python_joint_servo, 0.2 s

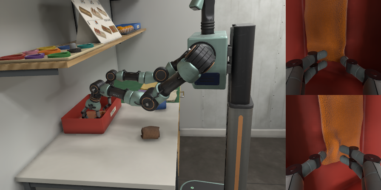R joints 52 -13 44 -4 -72 1, 745 -77 66, 40 13 -90, 90 11 42, 25, tips 0 -22 146, 12 20 147, -12 20 147. L joints 43 -12 60 -6 -77 11, 723 115 66, 43 -9 -90, -90 -10 -42, 25, tips 0 22 146, 12 -20 146, -12 -20 146. Torso joints 672. Base. Camera 0 1217 630, 31 -90 -32, -95 -30 -7
right.servo_j([0.908, -0.230, 0.770, -0.073, -1.252, 0.021])
right.gripper.move(0.025)
right.move_thumb(0.000, -0.022, 0.146)
right.move_index(0.012, 0.020, 0.147)
right.move_middle(-0.012, 0.020, 0.147)
left.servo_j([0.759, -0.201, 1.040, -0.101, -1.351, 0.189])
left.gripper.move(0.025)
left.move_thumb(0.000, 0.022, 0.146)
left.move_index(0.012, -0.020, 0.146)
left.move_middle(-0.012, -0.020, 0.146)
torso.move(0.672)
base.move(0.000, 0.000, 0.000)

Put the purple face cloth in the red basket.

right.servo_j([0.938, -0.237, 0.839, -0.078, -1.406, 0.037])
right.move_middle(-0.012, 0.021, 0.147)
left.servo_j([0.813, -0.208, 1.074, -0.107, -1.496, 0.194])
left.gripper.move(0.024)
left.move_thumb(0.000, 0.021, 0.145)
left.move_index(0.012, -0.021, 0.147)
